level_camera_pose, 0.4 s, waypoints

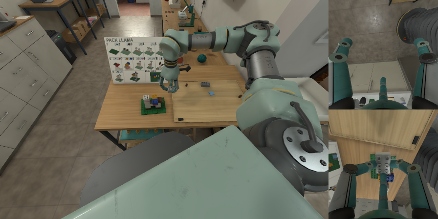R 31 445 442, 1 100 0, -32 0 -95, 27, tips 0 -24 146, 21 12 146, -14 8 144. L -520 271 -35, 0 100 0, 89 0 45, 142, tips 0 82 147, 71 -41 147, -71 -41 147. Base. Head -27 56. Camera 1437, 0 83 56, 100 0 0
R508611360501600500468500405027t500500500i500500500m500500500 L370568241500600500589500545142t500500500i500500500m500500500 B500500500 E500500

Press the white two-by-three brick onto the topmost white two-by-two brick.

R475607353500600500460500408012t500518492i480483487m516491491
